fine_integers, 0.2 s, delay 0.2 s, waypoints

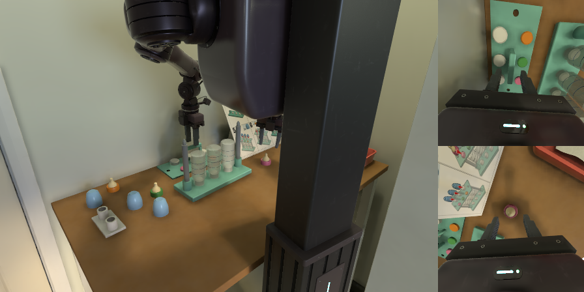R 389 -292 93, 13 -3 -99, -76 -64 -9, 53. L 553 -32 100, 0 0 -100, -98 -18 0, 41. Base. Camera -421 394 556, 79 -45 -41, -50 -87 -1
38875,-29171,9276,-28093,13167,-2069,5347,55330,-3218,10036,24089,-20154,-50,4125,0,0,0

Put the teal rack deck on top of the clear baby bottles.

38890,-29267,9216,-28133,13118,-2148,5347,55330,-3218,8036,24108,-20132,-67,3125,-20,17,-2
